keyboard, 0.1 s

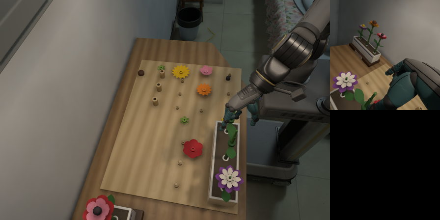R 151 555 292, 2 94 -33, -99 -2 -14, 49, tips 13 -2 103, 12 84 106, 5 37 62. Base. Camera 878, -6 85 53, 100 7 0

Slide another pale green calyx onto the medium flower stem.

> a12 w9 i1 e1 x16 thumb 0 3 -3 index 0 -3 -2
